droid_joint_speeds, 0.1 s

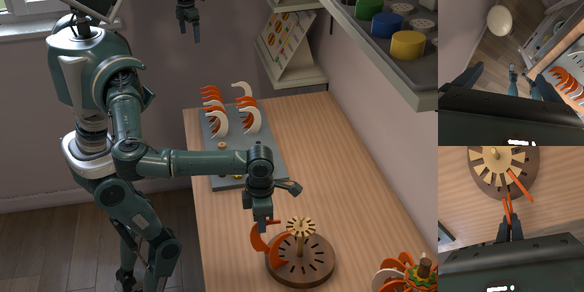R joints 98 114 -97 81 -93 89 -5, 183 -701 1001, 0 0 -100, -48 -88 0, 5. L joints 105 47 -97 88 -80 94 -139, 507 260 1106, 0 0 -100, 0 -100 0, 110. Torso joints 457. Base. Camera -308 -1430 1902, 38 71 -59, 85 -52 -7

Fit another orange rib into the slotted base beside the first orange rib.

[0.00, -0.04, 0.00, -0.08, 0.06, 0.04, 0.02, 1.00, 0.00, -0.01, 0.00, 0.00, 0.00, 0.00, 0.00, 0.00, 0.000, 0.000, 0.000, 0.00]
